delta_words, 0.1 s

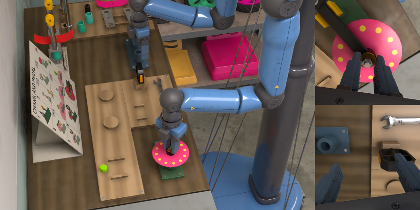R -81 1321 1634, 0 100 0, 36 0 -93, 88. L 32 1357 1155, 0 100 0, 78 0 -62, 25. Base. Camera 2295, -1 71 71, 100 1 0

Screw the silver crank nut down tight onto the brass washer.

R right 0 L right 0 ccw 27 B500500500
